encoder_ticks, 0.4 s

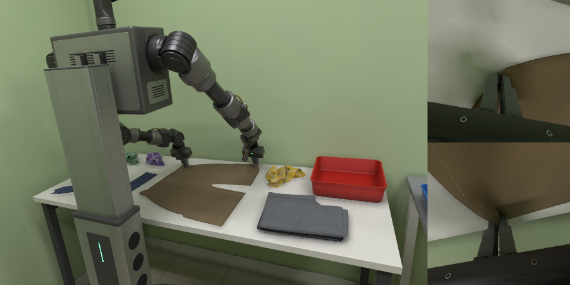R joints 42 16 -44 28 -22 -24 52, 687 -318 18, 50 1 -86, 0 100 1, 4. L joints 22 -5 -33 58 9 -60 26, 570 66 17, 37 0 -93, 0 -100 0, 7. Torso joints 931. Base. Camera -801 -767 636, 86 41 -30, 40 -91 -8
2527,2226,1545,2368,1801,1775,2644,4,2293,1988,1669,2709,2150,1362,2341,7,931,0,0,2048

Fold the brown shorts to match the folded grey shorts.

2470,2355,1514,2709,1747,1625,2716,6,2268,2045,1595,2859,2174,1297,2301,6,931,0,0,2048
